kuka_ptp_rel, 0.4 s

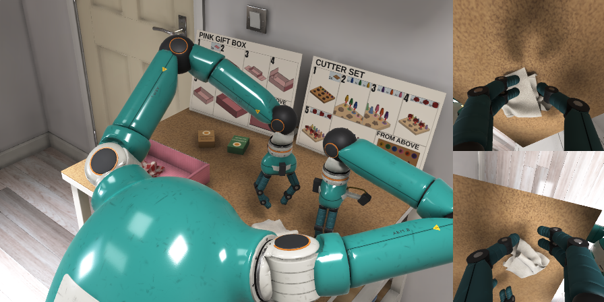R joints 109 73 -55 131 106 -98 -108, 383 -161 100, -1 0 -100, -97 -23 1, 29, tips 0 -23 145, 12 22 147, -12 23 146. L joints 154 45 -113 109 -57 62 34, 429 15 77, -3 0 -100, 73 -68 -2, 27, tips 0 22 145, 12 -22 146, -12 -22 146. Torso joints 346. Base. Camera -496 -550 897, 67 53 -53, 62 -78 0

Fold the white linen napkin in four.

R: PTP_REL {A1 -1.00, A2 0.69, A3 0.67, A4 -1.12, A5 -0.31, A6 -0.48, A7 -7.37}
R: GRIP(29.0)
L: PTP_REL {A1 0.94, A2 -2.59, A3 -0.85, A4 0.35, A5 -0.99, A6 -2.09, A7 6.75}
L: GRIP(25.4)
L: SET_index({index_x 0.0, index_y 1.0, index_z 0.3})
L: SET_middle({middle_x 0.0, middle_y 1.0, middle_z 0.3})
